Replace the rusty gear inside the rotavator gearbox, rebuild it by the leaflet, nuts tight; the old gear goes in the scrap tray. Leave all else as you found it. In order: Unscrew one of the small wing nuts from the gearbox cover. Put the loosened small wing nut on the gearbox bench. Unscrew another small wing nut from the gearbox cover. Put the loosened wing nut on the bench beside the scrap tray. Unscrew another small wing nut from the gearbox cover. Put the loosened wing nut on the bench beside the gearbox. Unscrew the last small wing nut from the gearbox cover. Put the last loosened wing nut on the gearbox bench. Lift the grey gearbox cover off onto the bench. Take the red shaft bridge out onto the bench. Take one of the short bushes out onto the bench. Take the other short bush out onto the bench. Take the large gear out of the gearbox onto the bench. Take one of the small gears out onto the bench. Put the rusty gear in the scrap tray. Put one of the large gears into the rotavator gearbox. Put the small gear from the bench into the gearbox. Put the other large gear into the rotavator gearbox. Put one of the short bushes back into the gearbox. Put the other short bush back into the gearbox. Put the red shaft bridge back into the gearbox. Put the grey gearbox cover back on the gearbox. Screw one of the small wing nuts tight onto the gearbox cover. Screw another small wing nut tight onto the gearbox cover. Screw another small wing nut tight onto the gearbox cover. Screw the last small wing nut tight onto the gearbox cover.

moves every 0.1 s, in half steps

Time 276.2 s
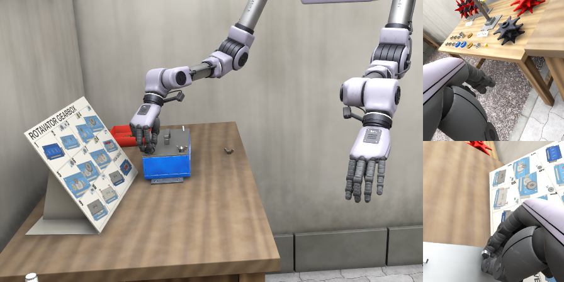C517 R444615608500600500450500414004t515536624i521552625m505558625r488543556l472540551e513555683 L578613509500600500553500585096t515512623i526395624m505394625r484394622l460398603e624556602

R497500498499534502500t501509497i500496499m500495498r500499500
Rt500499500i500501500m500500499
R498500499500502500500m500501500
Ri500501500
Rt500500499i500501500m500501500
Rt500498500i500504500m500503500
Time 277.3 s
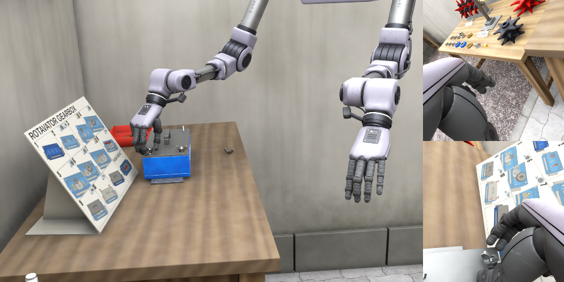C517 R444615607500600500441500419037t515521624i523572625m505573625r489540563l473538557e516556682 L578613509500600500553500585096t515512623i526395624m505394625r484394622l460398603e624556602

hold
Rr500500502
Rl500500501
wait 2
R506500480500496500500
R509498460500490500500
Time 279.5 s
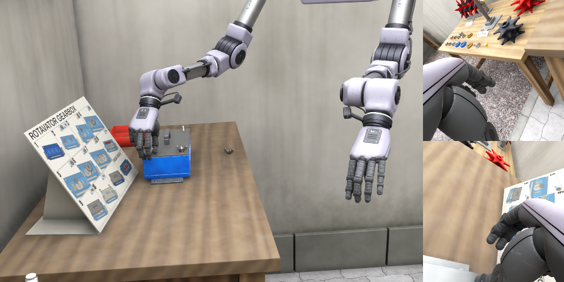C517 R444615597500600500473500404044t516515625i523574625m505574625r489540566l473537560e510552673 L578613509500600500553500585096t515512623i526395624m505394625r484394622l460398603e624556602

R451496487500488500500t501505499
R453496517500488500500
R463498538499488502500t498505499
R489502555500488500500t497502500
R516504556500488500500t496499500
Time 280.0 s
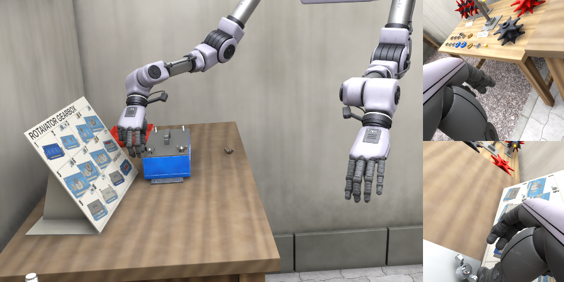C517 R436614604500600500484500401034t516525624i523574625m505574625r489540566l473537560e502546671 L577613508500600500553500585096t515512623i526395624m505394625r484394622l460398603e624556602

R542504539500488500500
R556504517501488498500t499495501
R554502487501488498500t501495501
R542502465500488500500t502496501
R518502450500488500500t503498500
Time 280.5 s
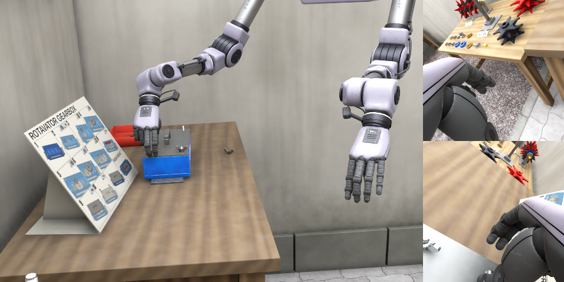C517 R448615603499600500495500400042t513516625i523574625m505574625r489540566l473537560e508551678 L578613509500600500553500585096t515512623i526395624m505394625r484394622l460398603e624556602

R492500447500490500500t503501500
R464496460500488500500t502503500
R450496482500488500500t501506499
R450496511500488500500
R460498536500488500500t497505499
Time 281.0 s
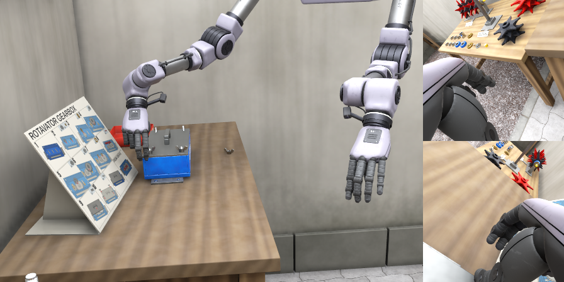C517 R439615597500600500506500400037t518522624i523574625m505574625r489540566l473537560e500542663 L578613508500600500553500585096t515512623i526395624m505394625r484394622l460398603e624556602

R484502554500488500500t496501500
R508502558500488500500
R536504544500488500500t498496501
R550504525500488500500t499495501
R549504494500488500500t500495501
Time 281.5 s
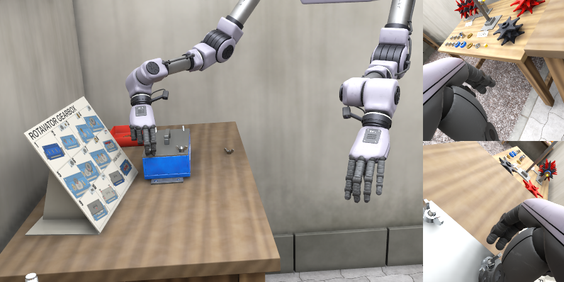C517 R445615607499600500517500401038t512520624i523574625m505574625r489540566l473537560e501546676 L577613509500600500553500585096t515512623i526395624m505394625r484394622l460398603e624556602

R536502473501490498500t502496500
R514500485501494498500t503499500
R494500513500498500500t503502500
R480502527t503504500
R471500522t501503500
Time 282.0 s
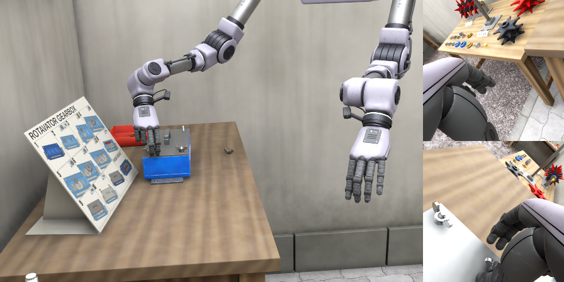C517 R446615608500600500521500402040t515519625i523574625m505574625r489540566l473537560e502547676 L578613509500600500553500585096t515512623i526395624m505394625r484394622l460398603e624556602

R480498509
hold
hold
hold
Rt500502500m500499500
Rt500505500i500497501m500495500
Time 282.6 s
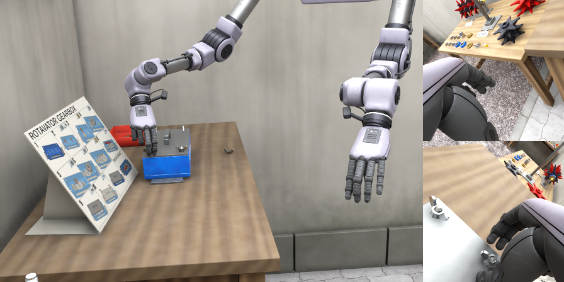C517 R444615608500600500521500402039t515520625i523574625m505574625r489540566l473537560e500545675 L578613509500600500553500585096t515512623i526395624m505394625r484394622l460398603e624556602

R500502500
Rt500505500i500496500m500495500
Rt500504500i499494500m500495500
Rt499505500i499494500m500495500
Rt499505500i500495500m500495500
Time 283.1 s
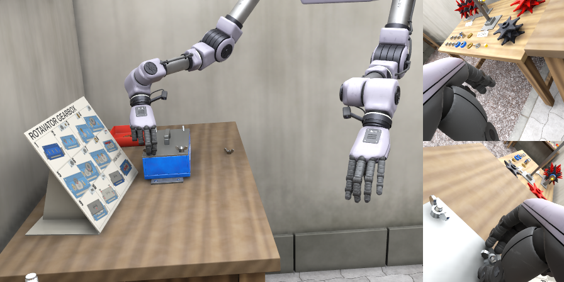C517 R444615608500600500521500402026t515526625i522568626m505567625r489540566l473537560e500545675 L577613509500600500553500585096t515512623i526395624m505394625r484394622l460398603e624556602

Rt500505500i499494500m500495500
Rt500505500i499494500m500495500
Rt500505500i499494500m500495500
Rt500505500i499494500m500495500
Rt500501500i499494500m500495500
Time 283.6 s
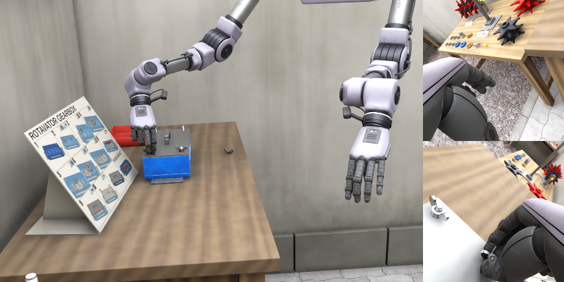C517 R444615608500600500521500402011t515533625i521558626m505559625r489540566l473537560e500545675 L577613509500600500553500585096t515512623i526395624m505394625r484394622l460398603e624556602

Ri499493500m500500499
Rt501512497i500494498m500495498
Rt504532486i499486493m500487493r500500498l500500498
Rt507546473i498479488m500479488r500500497
R498500499500506500500t507547470i498477487m500476486l500500497
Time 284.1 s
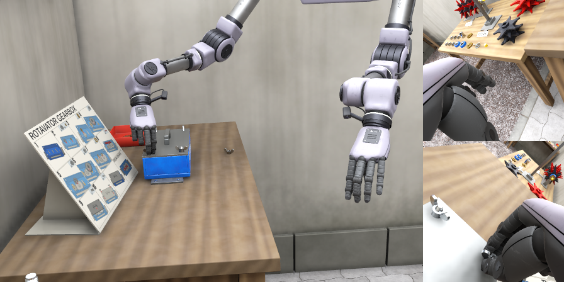C517 R444616609500600500521500402004t515537624i521553625m505558625r489540564l473537558e500545675 L578613509500600500553500585096t515512623i526395624m505394625r484394622l460398603e624556602

R498500496500542500500t506542475i498480489m500478487r500500497
R499500494500582500500t507545471i498478487m500476485r500500497l500500498
R497500493499600502500t508547469i498477487m500475484l500500498
R496500495499604502500r500500497l500500498
R496500495499606502500i498478488l500500498
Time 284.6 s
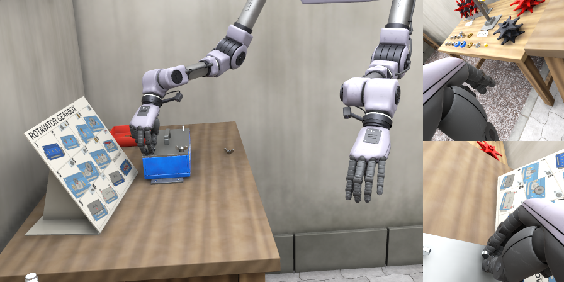C517 R444616608501600501464501407003t514537624i521552624m505558625r489540560l473537555e513554682 L578613509500600500553500585096t515512623i526395624m505394625r484394622l460398603e624556602

R493500496499606502500m500474484r500501497l500501498
R492500497501606503500
R491500499501602503500t511548468i499481490r500501498l500501498
R490500501501592503500t513548468i499484491m500472483r500501499
R491498503502578501500i499489493r500501499l500501499
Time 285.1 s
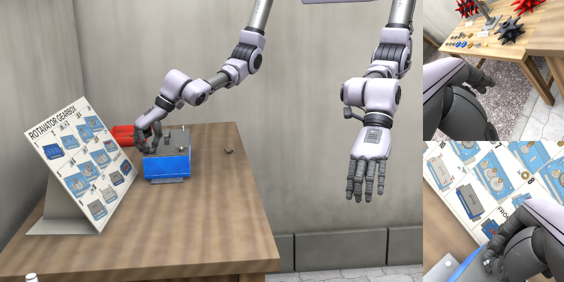C517 R443616607500600499402500481000t509537624i520544621m505560625r488541557l473539552e524557670 L578613508500600500553500585096t515512623i526395624m505394625r484394622l460398603e624556602

R491500506502570501500t515547468i499491495m500471482r500502499l500501499
R491500506502568501500
R492500509502568501500t517548468i500494497m500472484l500501499
R493500510503564499500
R495500511503544499500t520548467i500497498m500472483
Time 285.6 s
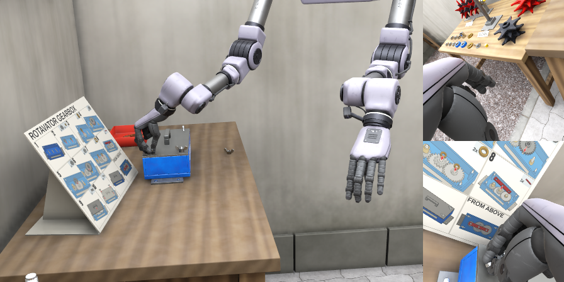C517 R442615606500600499408500539000t506537623i520542620m505561626r488543556l472540551e522551654 L578613508500600500553500585096t515512623i526395624m505394625r484394622l460398603e624556602

hold
R498500511
Rt521548467i500498499
Rt518540478m500477488
Rt506515496i500499500m500492497
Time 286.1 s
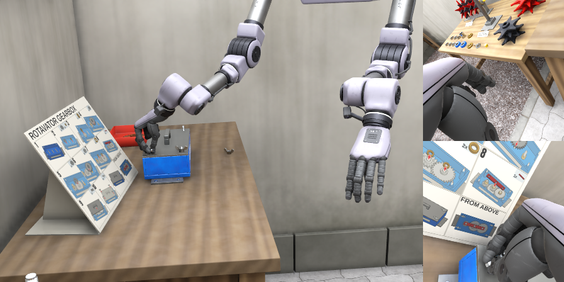C517 R442615606499600500411499545000t507537623i520542620m505561626r488543556l472540551e521550652 L578613508500600500553500585096t515512623i526395624m505394625r484394622l460398603e624556602

Rt499500500i500500499m500499500
R498500511t500500499i500501500m500501500
Rt501501499
Rt501501499i500502501m500502500
Rt501500499i500504500m500503499
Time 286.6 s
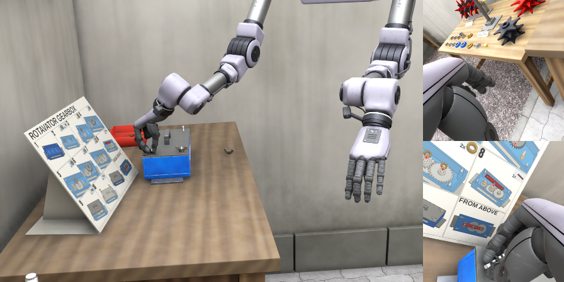C517 R442615607499600500411500546005t506533624i520543620m505562626r488543556l472540551e521550652 L577613508500600500553500585096t515512623i526395624m505394625r484394622l460398603e624556602

Rt503496500i501514503m500507500r500499503l500499502
Rt507492500i502524504m500510499r500497506l500499504
Rt509488501i503532506m500513499r500497506l500499505
Rt506492501i502527503m500508500r500498506l500499505
Rt503497501i501508501m500501500r500500505l500499504
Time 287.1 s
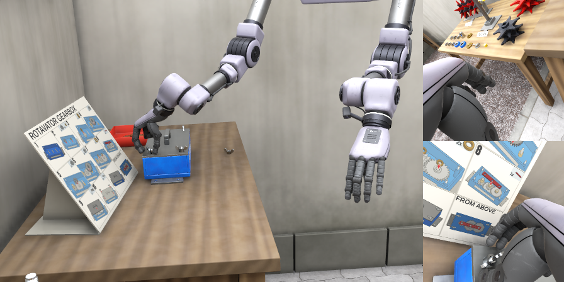C517 R442616608500600500412500547039t514522624i523574625m505577625r489540562l473539556e521550653 L577613509500600500553500585096t515512623i526395624m505394625r484394622l460398603e624556602

Ri500498500m500497500l500499503
Rt500501500i499494500m500496500r500500502l500499502
Rm500496500
Rt500501500l500500501
hold
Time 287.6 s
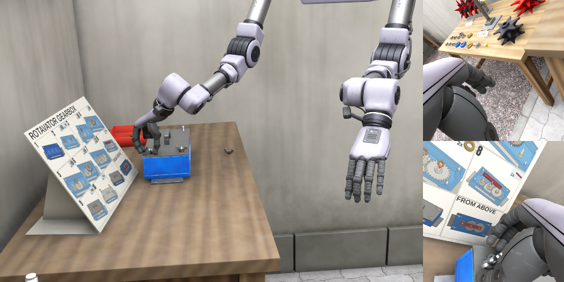C517 R442615608500600500412500547035t515522624i523572625m505572625r489540566l473537559e521550653 L578613509500600500553500585096t515512623i526395624m505394625r484394622l460398603e624556602

R500496500m500501500
R500480500m500501500
R500466507500502500500t500499500
R500464540500508500500
R500474577500514500500
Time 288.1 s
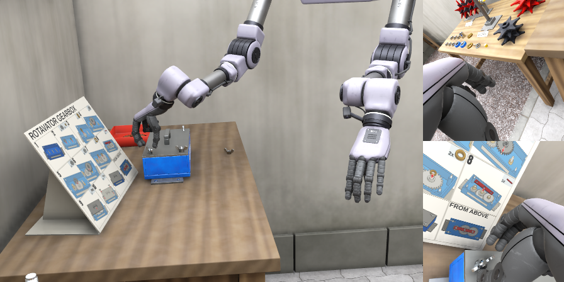C517 R442610611500600500413500549035t515522625i523572625m505572625r489540566l473538560e522552656 L577613508500600500553500585096t515512623i526395624m505394625r484394622l460398603e624556602

R501486605500520500500
R500494617500524500500
R500498621501524498500
R500500621501524498500
R500500621500524500500
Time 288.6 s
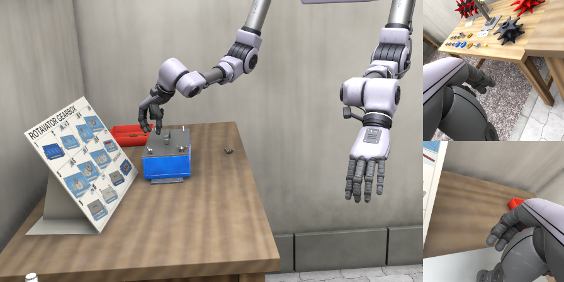C517 R442608641500600500425500566036t515521625i523572625m505572625r489540566l473538560e521558681 L578613509500600500553500585096t515512623i526395624m505394625r484394622l460398603e624556602

R502500618500522500500
R503502621501522498500
R500504617501522498500
R499510616500522500500
R499520619500522500500
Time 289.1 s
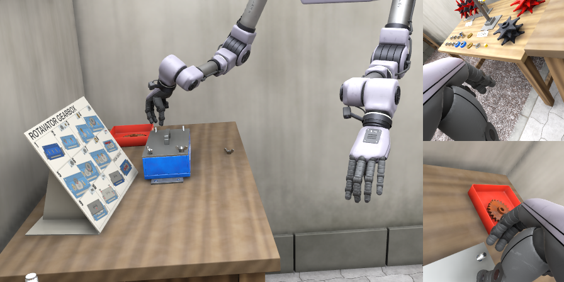C517 R442609673500600499440500580036t515521625i523572625m505572625r489540566l473538560e517553710 L578613508500600500553500585096t515512623i526395624m505394625r484394622l460398603e624556602

R502532615501518498500
R501542613501512498500
R501552605500508500500
R501560598500508500500
R503558588502508501500
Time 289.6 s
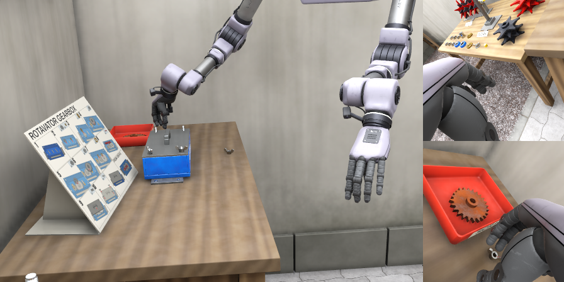C517 R443621702500600499450501586036t515521625i523572625m505572625r489540566l473538560e515544730 L578613509500600500553500585096t515512623i526395624m505394625r484394622l460398603e624556602

R502550575502506501500
R501536553500506500500
R500522533
R499510516
hold
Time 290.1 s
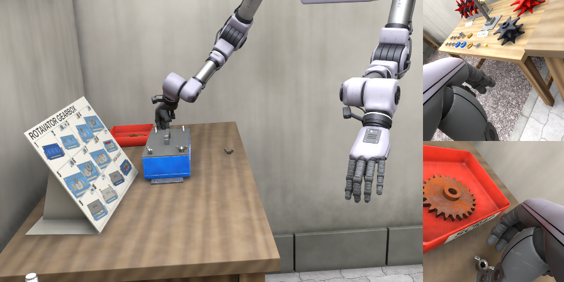C517 R443630715500600500453500588036t515521625i523572625m505572625r489540566l473538560e516543732 L578613509500600500553500585096t515512623i526395624m505394625r484394622l460398603e624556602

hold
hold
hold
R501516498t500502500i500499500m500498500
R501530498t500505500i500496500m500495500
R503532499t500506500
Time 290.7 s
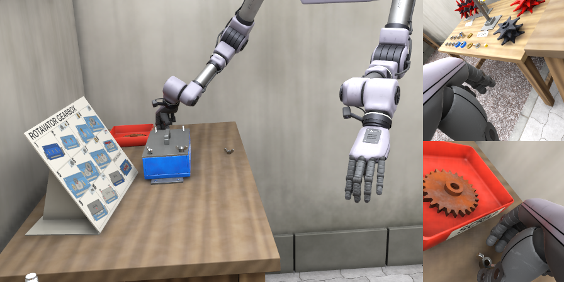C517 R443634715500600500453500588030t515524625i522569625m505569625r489540566l473538560e517545729 L578613509500600500553500585096t515512623i526395624m505394625r484394622l460398603e624556602

R500526500t500505500i500496500m500495500
R500516500t500505500i500496500m500495500
Rt500505500i500496500m500495500
Rt500504500i500496500m500495500
R501500503t500505500i500496500m500495500
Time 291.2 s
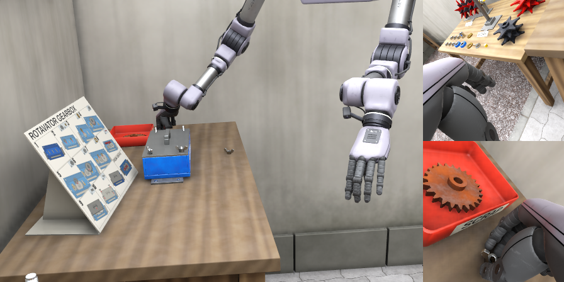C517 R443636715500600500453500588016t515531625i522563625m505561625r489540566l473538560e518547726 L577613509500600500553500585096t515512623i526395624m505394625r484394622l460398603e624556602

Rt500505500i500496500m500495500
Rt500505500i500496500m500495500
Rt500501500i500496500m500499500
Ri500496500
Ri500496500m500500499
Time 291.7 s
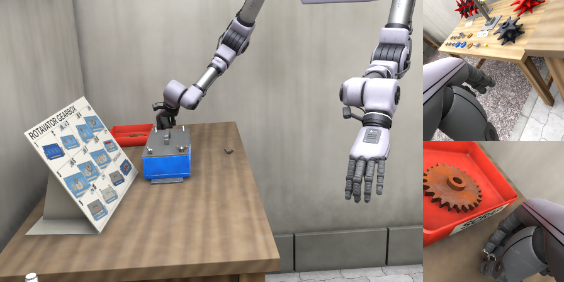C517 R443636715500600500453500588010t515533625i521557625m505559626r489540566l473538560e518547727 L577613509500600500553500585096t515512623i526395624m505394625r484394622l460398603e624556602

Ri500495500
Ri500495500
Rt500503499i500499500
Rt501509498i500498499m500497499r500500499l500500499
Rt501514496i500496498m500494498r500500497l500500497
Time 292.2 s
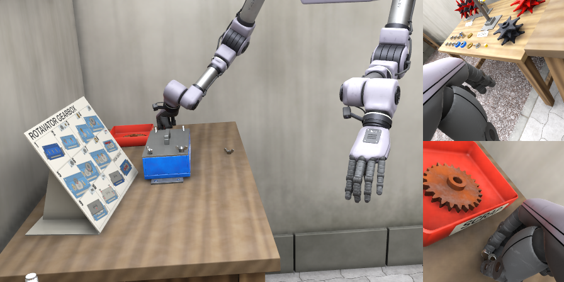C517 R443636715500600500453500588007t515535625i521555626m505559625r489540566l473538559e518547727 L578613509500600500553500585096t515512623i526395624m505394625r484394622l460398603e624556602

Rt502516495i500494497m500493497
R500498500i499493497m500492497r500500497
R500486500r500500497l500500498
R499472497500496500500t501510497i500495498m500493497l500500498
R496454481500478500500r500500497l500500498
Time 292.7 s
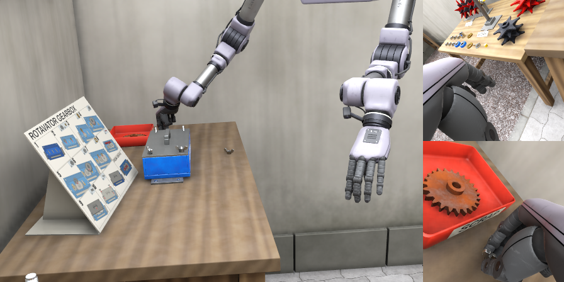C517 R443634715500600500452500588006t515536624i521554625m505559625r489540561l473538555e518545729 L578613509500600500553500585096t515512623i526395624m505394625r484394622l460398603e624556602

R497440460500458500500l500500498
R497424446500440500500i500496499r500501497l500501498
R497418438500428500500t501512496i500495498l500501498
R496426436500424500500t501513496i500494498m500492497r500501498l500501498
R498440437498422499500t501514495i499493497m500492496r500501498
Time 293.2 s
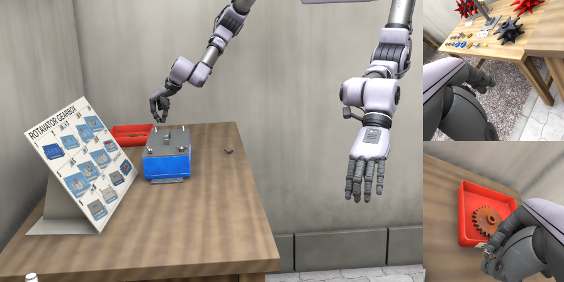C517 R442613699499600500410499544006t515536624i521554625m505559625r488541557l473539552e514531744 L577613509500600500553500585096t515512623i526395624m505394625r484394622l460398603e624556602

R498462444498420499500l500501499
R497478453500416500500r500501499l500501499
R498490456498414499500i500494498
R497496457498414499500
R496500455498422499500
